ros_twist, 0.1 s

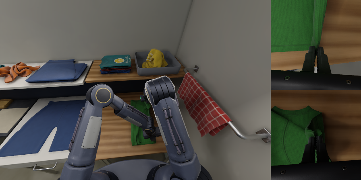R 620 -151 878, 46 -5 -89, 7 -99 9, 3. L 314 -162 818, 0 -28 -96, 0 -96 28, 5. Base. Head -5 43. Camera 56 -7 1552, 72 -6 -69, -8 -100 0

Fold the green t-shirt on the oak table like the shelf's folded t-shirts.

right_twist: {linear: {x: 0.001, y: 0.124, z: -0.015}, angular: {x: -0.02, y: 0.01, z: 0.30}}
right_gripper: {position: 0.001}
left_twist: {linear: {x: 0.002, y: 0.054, z: -0.007}, angular: {x: -0.20, y: 0.03, z: 0.00}}
left_gripper: {position: 0.006}
cmd_vel: {linear: {x: 0.000, y: 0.000}, angular: {z: 0.00}}
head: {pan: 0.00, tilt: 0.00}
